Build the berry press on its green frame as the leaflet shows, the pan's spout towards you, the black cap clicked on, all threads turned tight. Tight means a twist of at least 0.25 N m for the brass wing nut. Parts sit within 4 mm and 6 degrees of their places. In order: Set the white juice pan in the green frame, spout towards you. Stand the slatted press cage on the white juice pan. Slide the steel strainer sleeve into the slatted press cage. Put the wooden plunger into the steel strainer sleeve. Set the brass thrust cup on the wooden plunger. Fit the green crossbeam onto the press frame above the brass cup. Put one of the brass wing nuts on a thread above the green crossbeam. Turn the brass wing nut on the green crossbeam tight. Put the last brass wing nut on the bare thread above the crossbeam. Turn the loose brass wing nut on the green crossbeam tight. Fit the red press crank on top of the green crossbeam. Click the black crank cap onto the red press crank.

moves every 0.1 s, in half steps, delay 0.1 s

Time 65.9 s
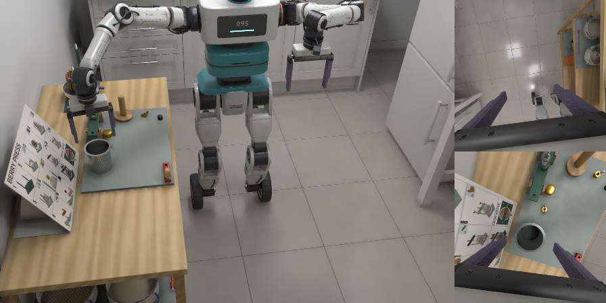C541 R382805609500600501595500532126e404716676 L579764634500600500401500485128e624715691

R498532501
R498544501499500498500
R498544501
R498538501
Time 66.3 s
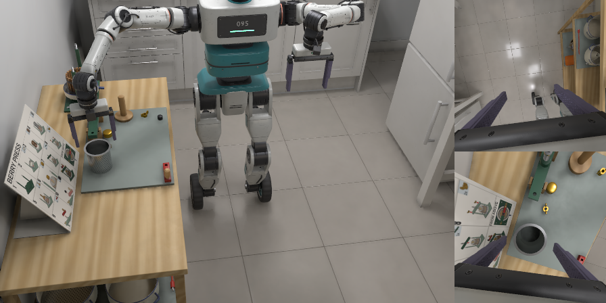C541 R382811609500600500595500532126e404718675 L579764634500600500401500485128e624715691

R500528500
R502518499
R500508500
R500502500
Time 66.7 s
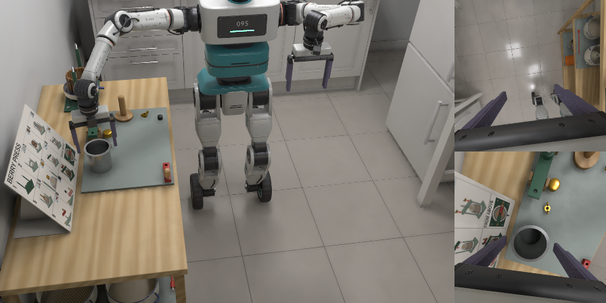C541 R382818609500600500595500532126e404721674 L579764634500600500401500485128e624715691

hold
hold
R500500500500500500460
hold
hold
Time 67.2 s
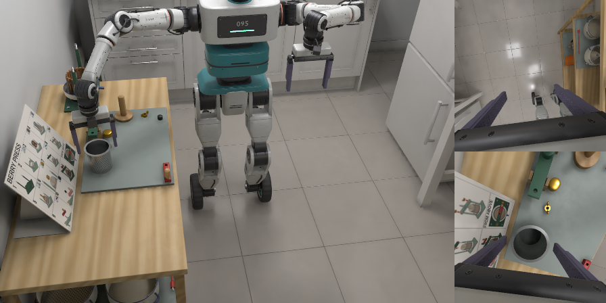C541 R382818609500600500595500532122e404722674 L579764634500600500401500485128e624715691

hold
hold
hold
R500494500
R500484500
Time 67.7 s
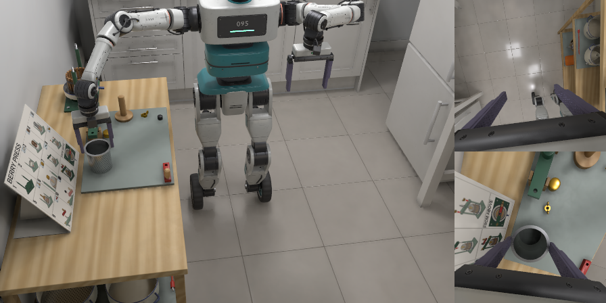C541 R382818609500600500595500532100e404722674 L579764634500600500401500485128e624715691

R500462503
R498440507
R493422521500502500500
R486414540
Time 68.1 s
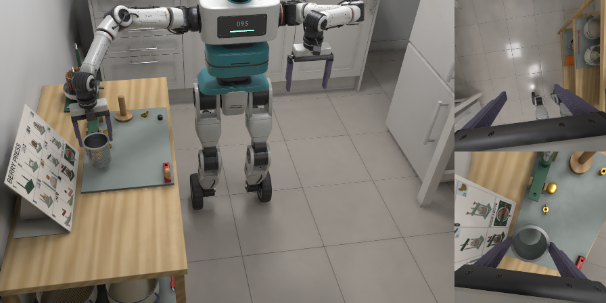C541 R381806611500600500595500531100e403715679 L579764634500600500401500485128e624715691

R478416559500502500500
R473426572501504502500e468460582
R471436582e467468587
R470442588502504499500e473472588
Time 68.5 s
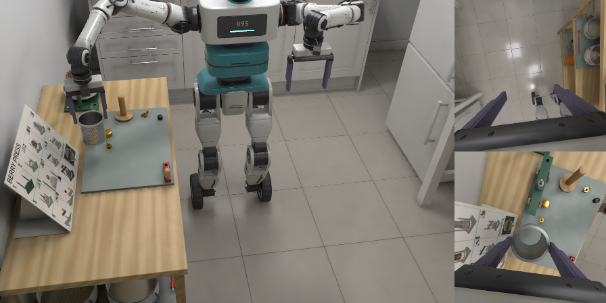C541 R376791623499600499596501529100e398707691 L579764634500600500401500485128e624715691

R467448590502504499500
R467450590503504500500
R467450593
R467450593503504500500
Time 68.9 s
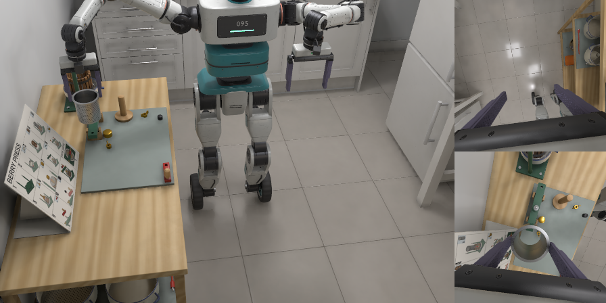C541 R369780642500600499596500527100e393701711 L579764634500600500401500485128e624715691

R465452594
R465454594501504502500
R465454594501504502500
R465456594502504499500
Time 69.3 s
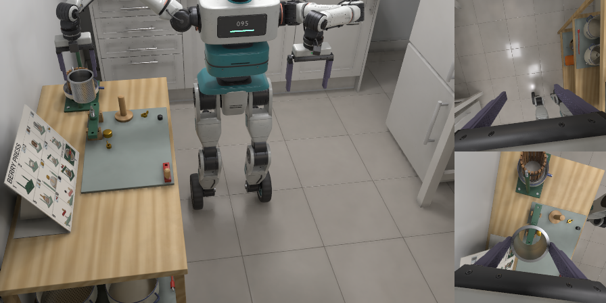C541 R362770663500600499597500524100e395696728 L579764634500600500401500485128e624715691

R465460594502504499500
R464462596501504502500e517498563
R465466597501504502500e508514568
R465472600501504502500e506518562
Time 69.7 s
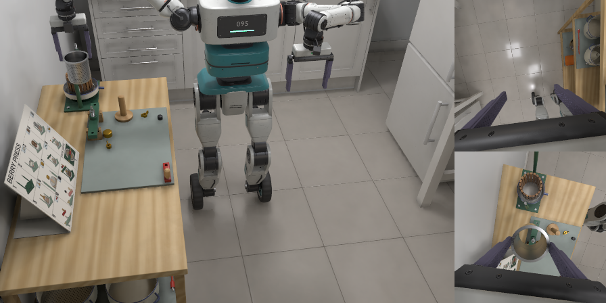C541 R354762684500600499598500521100e398694743 L579764634500600500401500485128e624715691

R463482601503504500500e512512554
R463492601502504499500
R463498601500504500500
R463502601501506502500
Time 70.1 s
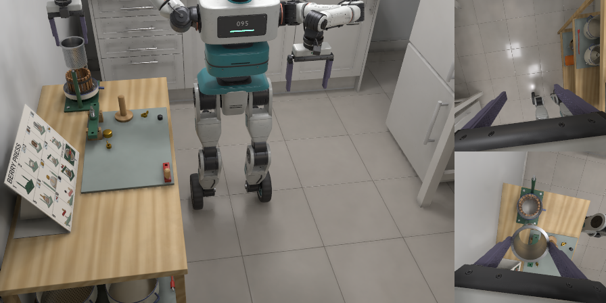C541 R346759706501600499598499518100e400698756 L579764634500600500401500485128e624715691

R463510598
R465520594501504502500
R472538577
R482560548e496532527
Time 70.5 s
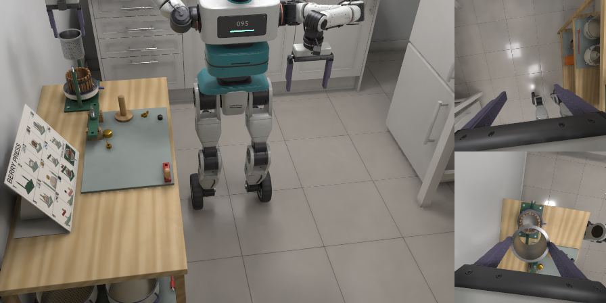C541 R338762727500600499599500515100e403701764 L579764634500600500401500485128e624715691

R491574520e492532519
R498576504502502499500e493528513
R500562500
R502542499500500500500
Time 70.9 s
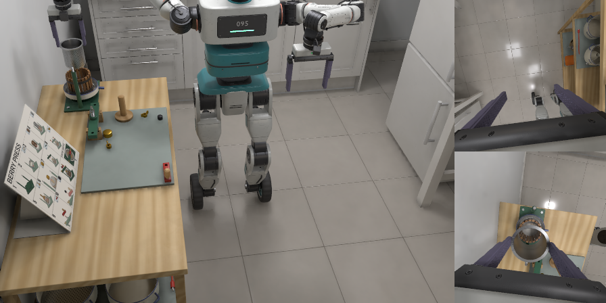C541 R337779731500600500599500514100e401709769 L579764634500600500401500485128e624715691

R503522500
R501506502
R500500500
hold
hold
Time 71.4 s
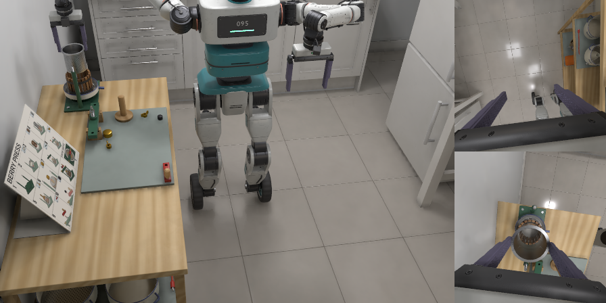C541 R337783731500600500599500514100e401710770 L579764634500600500401500485128e624715691

hold
R500508500
R499518498
R499526498
R500532500
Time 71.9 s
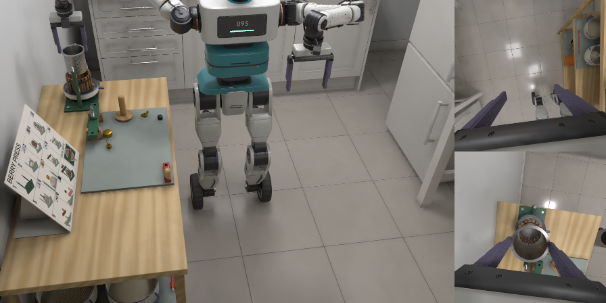C541 R337784731500600500599500514100e401710770 L579764634500600500401500485128e624715691

R500532500
R500532500
R500544500
R500556500e491526505
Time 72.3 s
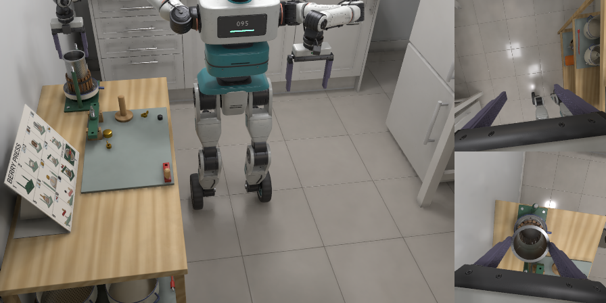C541 R337792731500600500599500514100e400713770 L579764634500600500401500485128e624715691

R500562500e490528503
R500560500e490524500
R500550500e492520499
R500538500e494514499
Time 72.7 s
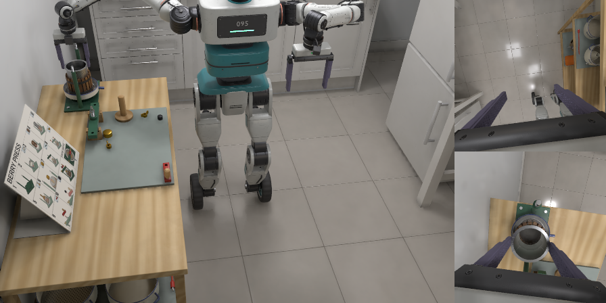C541 R337805731500600500599500514100e398718770 L579764634500600500401500485128e624715691

R500524500e494512499
R500516500
R500508500
hold
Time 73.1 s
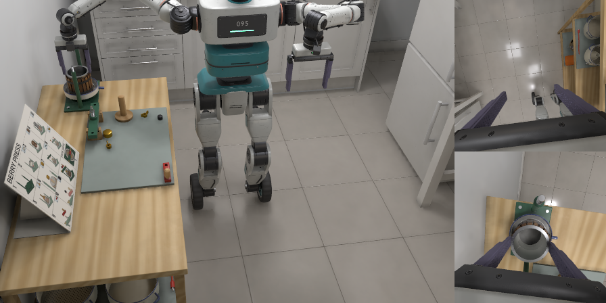C541 R336812731500600500599500514100e396721770 L579764634500600500401500485128e624715691

hold
R500502500500500500516
hold
hold
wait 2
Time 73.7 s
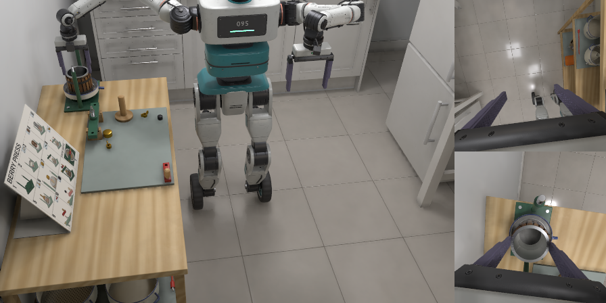C541 R336812731500600500599500514112e396721770 L579764634500600500401500485128e624715691

hold
R500492500
R500482500
R500464500
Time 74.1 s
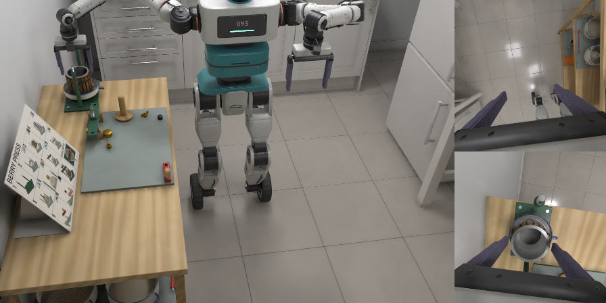C541 R336811731500600500599500514116e396721770 L579764634500600500401500485128e624715691

R500442500
R503420500
R504404499e517466502
R516404488500496500460e518466501
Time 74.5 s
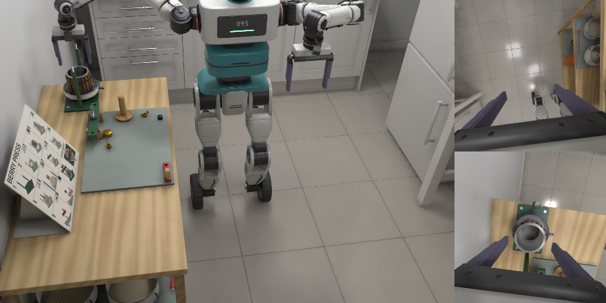C541 R337796731500600500599500514116e399715770 L579764634500600500401500485128e624715691

R537420470500490500460e521472507
R562446453502484499460e512510521
R576476442500480500500e502540529
R582496437499478498460e497542522
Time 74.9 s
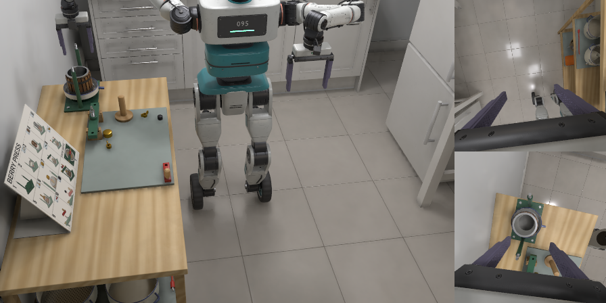C541 R347781723499600500597501523093e403712773 L579764634500600500401500485128e624715691

R584502435499476498473e496522508
R584514435500476497500e489524499
R582532437500476497500e479536493
R577546439499478498500e478532489
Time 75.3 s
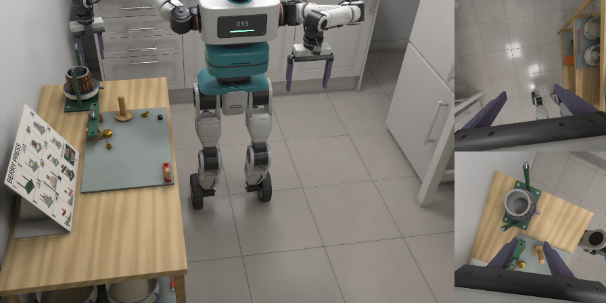C541 R365783710499600501592500540059e402718776 L579764634500600500401500485128e624715691

R570558444499480498500e479520483
R568564448499482498500e476518476
R567568449499482498500
R562564453499484498500
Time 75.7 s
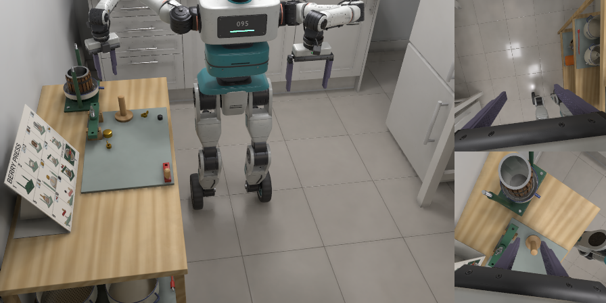C541 R381796698499600500585500553055e397724772 L579764634500600500401500485128e624715691

R554556459499486498500
R542542469499490498500e481496467
R525528480500494500500
R512516490500496500500
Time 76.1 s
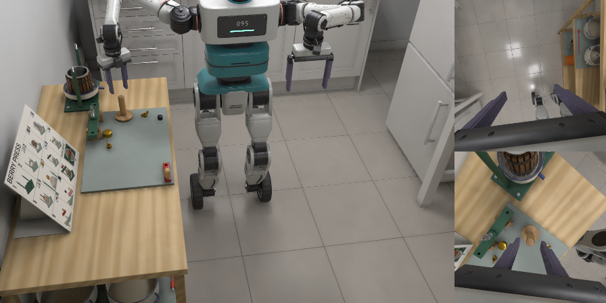C541 R391807690500600500579500561055e391724764 L579764634500600500401500485128e624715691

R506506495
hold
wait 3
R498500501
hold
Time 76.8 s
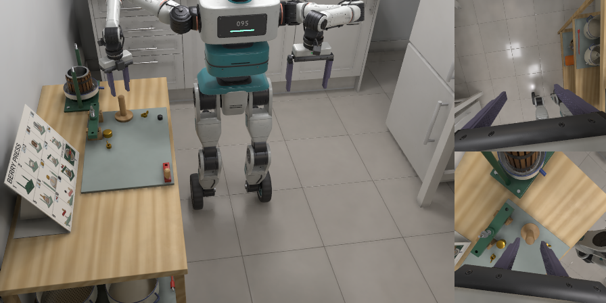C541 R392808689500600500578500562055e390724762 L579764634500600500401500485128e624715691

R498500501
hold
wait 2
R500510500
R502524499
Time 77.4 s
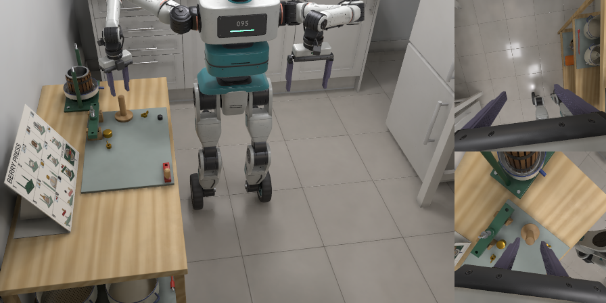C541 R392809689500600500578500562055e390724762 L579764634500600500401500485128e624715691

R502538499
R500544500
R500538500
R500526500
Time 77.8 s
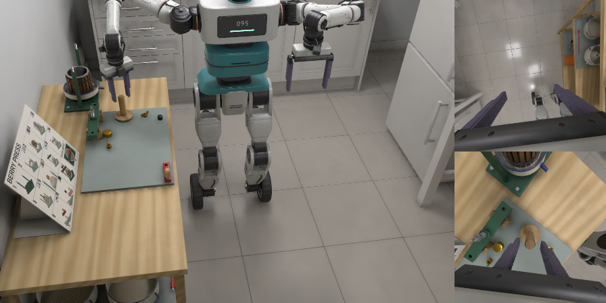C541 R392818689500600500578500562055e389725759 L579764634500600500401500485128e624715691

R500514500
R500504500
hold
hold
R500500500500500500460
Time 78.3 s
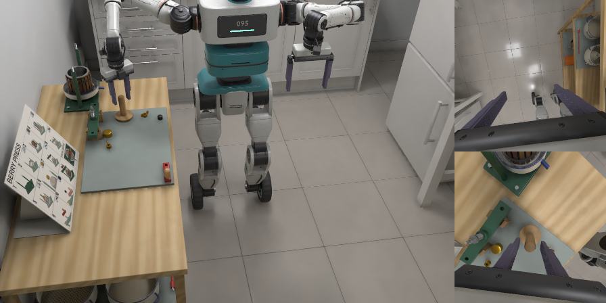C541 R392819689500600500578500562055e389725759 L579764634500600500401500485128e624715691

R500500500500500500460
R500500500500500500460
R500500500500500500461
hold
hold
